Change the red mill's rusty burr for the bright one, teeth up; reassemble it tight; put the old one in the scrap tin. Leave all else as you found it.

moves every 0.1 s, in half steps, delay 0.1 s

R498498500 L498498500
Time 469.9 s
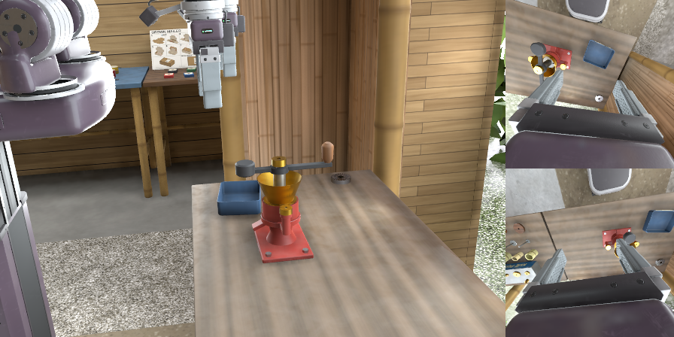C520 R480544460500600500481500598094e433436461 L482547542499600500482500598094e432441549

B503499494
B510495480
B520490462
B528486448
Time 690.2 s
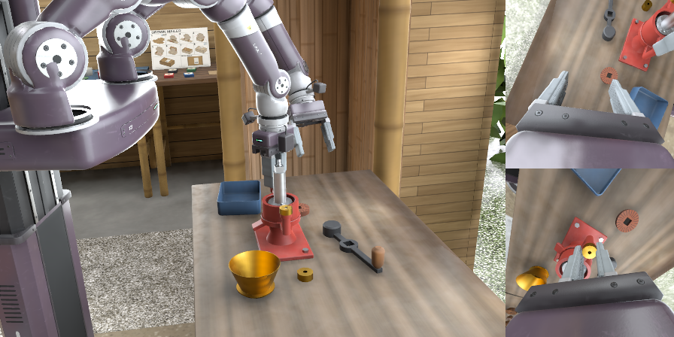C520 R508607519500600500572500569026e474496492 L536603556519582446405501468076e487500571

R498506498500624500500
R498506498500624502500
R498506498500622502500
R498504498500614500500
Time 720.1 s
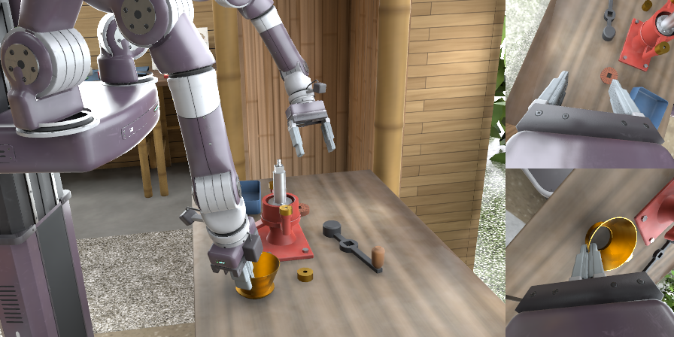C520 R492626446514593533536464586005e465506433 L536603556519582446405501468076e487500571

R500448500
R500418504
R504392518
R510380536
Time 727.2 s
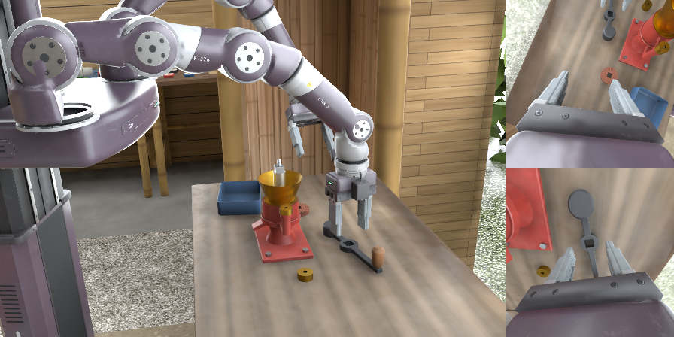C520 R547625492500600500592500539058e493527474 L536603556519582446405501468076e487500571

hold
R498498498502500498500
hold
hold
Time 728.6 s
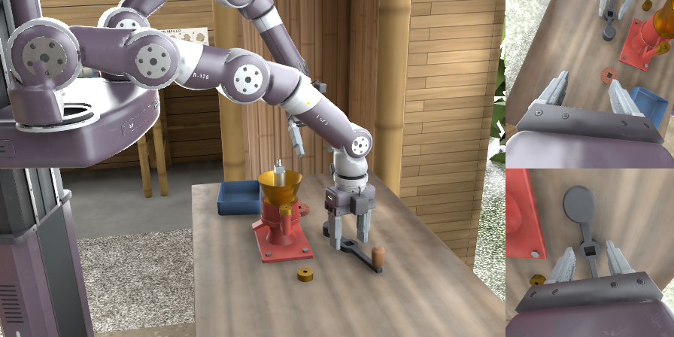C520 R547634492500600500592500538058e492538473 L536603556519582446405501468076e487500571

hold
hold
R498498498
R498498498500500500471
hold
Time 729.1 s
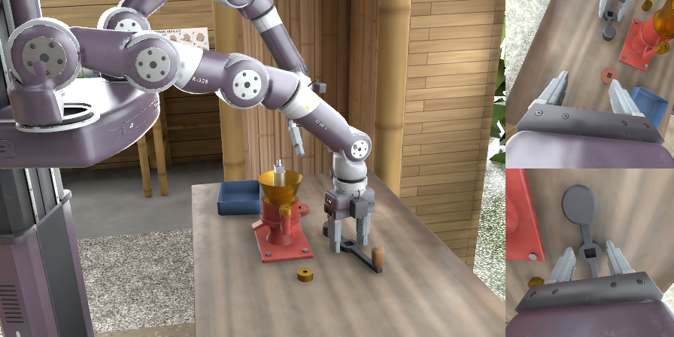C520 R547635492500600500592500538058e492539473 L536603556519582446405501468076e487500571

hold
hold
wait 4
R496490498
R496476498
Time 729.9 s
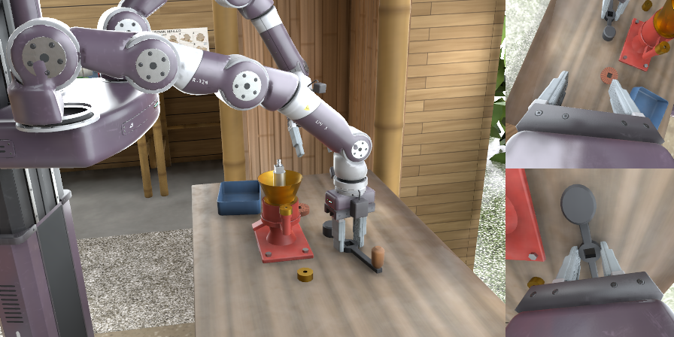C520 R547635492500600500592500538039e492538473 L536603556519582446405501468076e487500571

R498442498
R498410498
R498378498
R494364498500498500500
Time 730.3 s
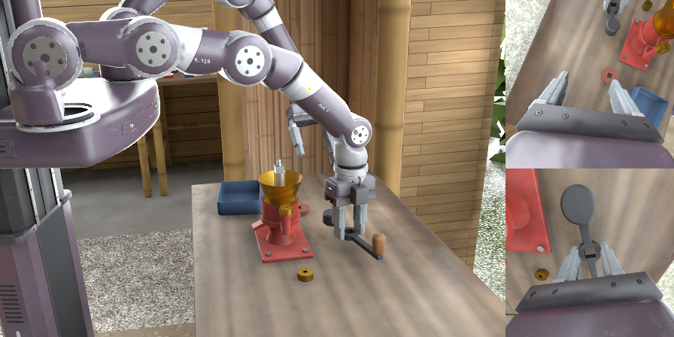C520 R547621492501600501592499538039e494519474 L536603556519582446405500468076e487500571

R484358500498488502500
R470362504494474504500
R446374512490450504500
R424386518488426502500
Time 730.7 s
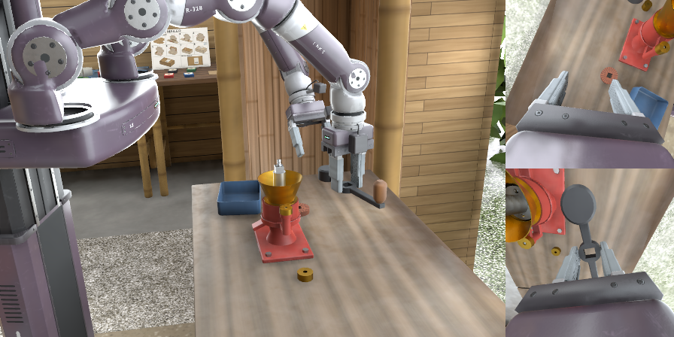C520 R544596492500600499589500547039e490499474 L536603556519582446405500468076e487500571

R406398522486408500500
R398406522484402500500
R402416522484404498500
R410432522486412496500
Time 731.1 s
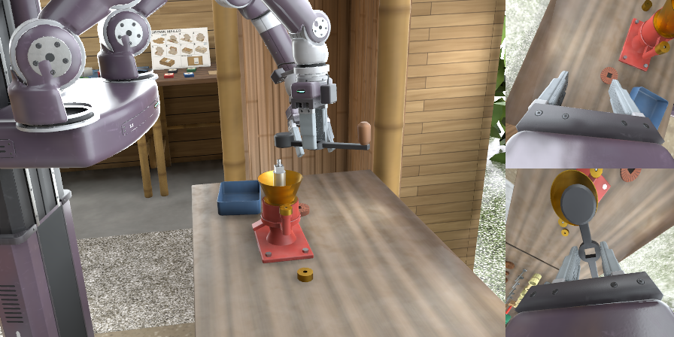C520 R526575497505599490545507589039e475474478 L536603557519582446405500468076e487500571

R426474518490428494500
R446520514494446496500
R468568508496468498500
R484594502498484500500
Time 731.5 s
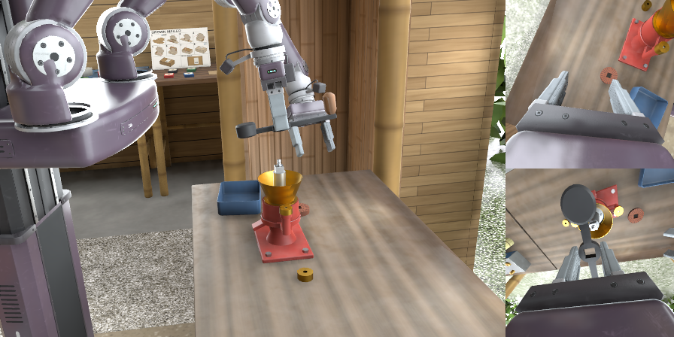C520 R511570501516598487494514599039e463464480 L536603556519582446405501468076e487500571

R494582498
R496552498
R496522498
hold
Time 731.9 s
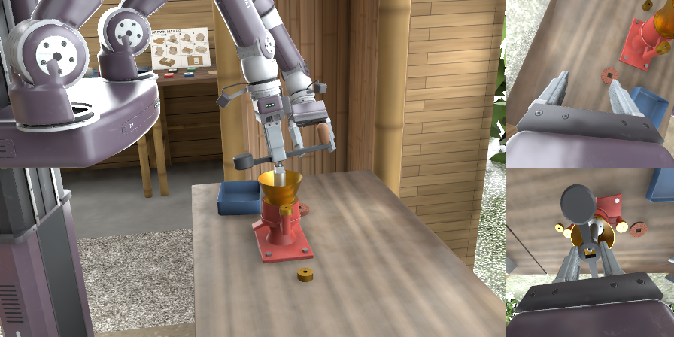C520 R510587502516598488487515598039e468474486 L536603556519582446405500468076e487500571

R496498498
hold
hold
R498498498500500498500
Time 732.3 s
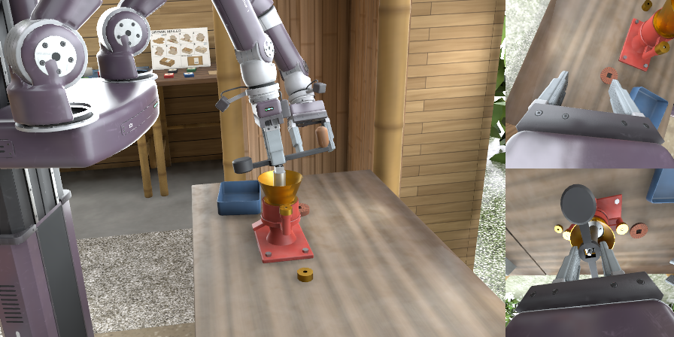C520 R509587502516598488487514598039e468474486 L536603556519582446405501468076e487500571

hold
hold
hold
hold
